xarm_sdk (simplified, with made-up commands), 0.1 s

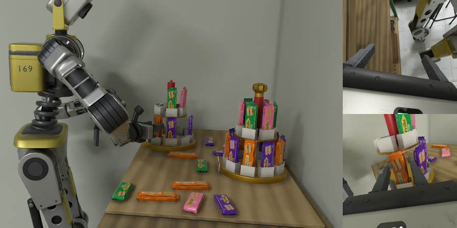R 386 -36 960, 68 73 -1, 73 -68 0, 46. L 212 113 858, -5 -62 -78, -82 47 -32, 110. Base. Camera 180 -1387 1292, 19 96 -20, 98 -19 4
right.set_servo_cartesian([385.7, -36.2, 960.2, -177.4, -89.7, 44.6])
right.set_gripper_position(359)
left.set_servo_cartesian([211.9, 112.8, 858.1, -157.5, -32.3, -132.2])
left.set_gripper_position(850)
base.move(0.0, 0.0, 0.0)

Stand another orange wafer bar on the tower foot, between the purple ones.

right.set_servo_cartesian([377.2, -64.5, 955.2, -160.7, -84.6, 22.9])
left.set_servo_cartesian([211.8, 112.7, 858.1, -157.5, -32.3, -132.2])
